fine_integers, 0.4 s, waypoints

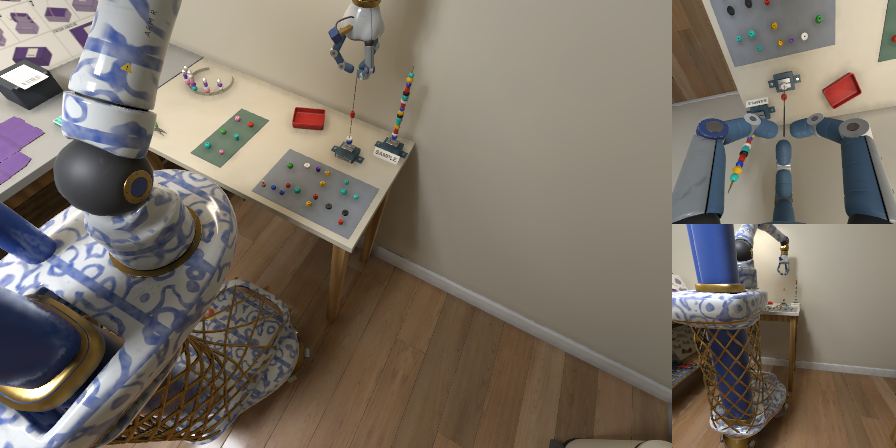R 592 -140 1045, 0 0 -100, 67 74 0, 16, tips 0 -16 132, 14 8 132, -14 8 132. Base. Camera -61 -405 1479, 50 21 -84, 47 -88 6
59227,-13994,104492,-11260,-29325,58,1625,0,-1612,13203,1409,770,13216,-1425,768,13216,0,0,0

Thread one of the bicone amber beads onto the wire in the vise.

58163,-15252,107253,-11329,-29309,58,1963,0,-1761,13200,1550,899,13217,-1492,801,13221,-10,-1,0
